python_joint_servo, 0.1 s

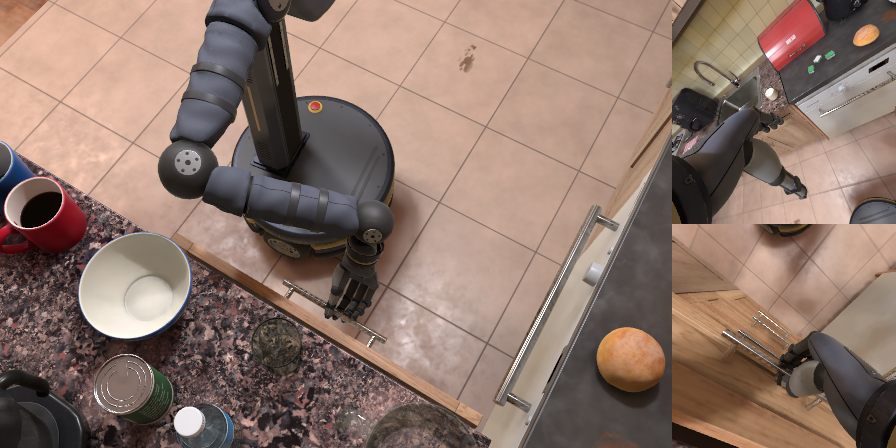R joints 20 79 -38 100 54 -86 -62, 371 -598 904, -10 -88 -47, 5 47 -88, 2, tips 15 41 123, 21 57 125, 5 58 125, -12 61 122, -28 58 109. L joints 131 10 -82 93 -85 98 -97, 438 -54 1331, 0 0 -100, -100 0 0, 96, tips 15 12 123, 21 -106 124, 4 -106 125, -13 -107 122, -28 -104 102. Torso joints 738. Camera 563 -900 2063, -20 37 -91, 91 42 -3
right.servo_j([0.348, 1.385, -0.665, 1.750, 0.940, -1.497, -1.087])
right.gripper.move(0.002)
right.move_thumb(0.015, 0.041, 0.123)
right.move_index(0.021, 0.057, 0.125)
right.move_middle(0.005, 0.058, 0.125)
right.move_ring(-0.012, 0.061, 0.122)
right.move_little(-0.028, 0.058, 0.109)
left.servo_j([2.291, 0.178, -1.439, 1.618, -1.490, 1.712, -1.692])
left.gripper.move(0.096)
left.move_thumb(0.015, 0.012, 0.123)
left.move_index(0.021, -0.106, 0.124)
left.move_middle(0.004, -0.106, 0.125)
left.move_ring(-0.013, -0.107, 0.122)
left.move_little(-0.028, -0.104, 0.102)
torso.move(0.738)

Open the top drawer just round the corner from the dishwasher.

right.servo_j([0.350, 1.383, -0.664, 1.761, 0.937, -1.506, -1.071])
right.gripper.move(0.000)
right.move_thumb(0.019, 0.067, 0.110)
right.move_index(0.020, 0.043, 0.119)
right.move_middle(0.005, 0.052, 0.122)
right.move_ring(-0.012, 0.057, 0.120)
right.move_little(-0.028, 0.057, 0.109)
left.servo_j([2.291, 0.180, -1.439, 1.621, -1.490, 1.712, -1.691])
